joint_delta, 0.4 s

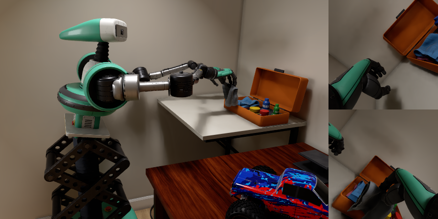R joints 103 19 -91 72 19 -54 78, 773 -24 167, 63 -1 -78, 78 3 63, 4, tips 12 30 125, 21 49 125, 4 50 127, -12 47 122, -28 49 110. L joints 83 18 -38 44 41 -37 -7, 848 207 125, 53 -1 -85, -82 26 -51, 35, tips 15 -22 124, 22 -72 125, 4 -72 125, -13 -72 122, -28 -74 109. Torso joints 189. Base. Camera -102 -1298 498, 33 89 -31, 94 -35 1

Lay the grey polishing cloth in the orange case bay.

R475416482319437607536496t504515496i499494498m501494496r500500500l500500500 L530476502436527510456499i500500500m500500500r500500500l500500500
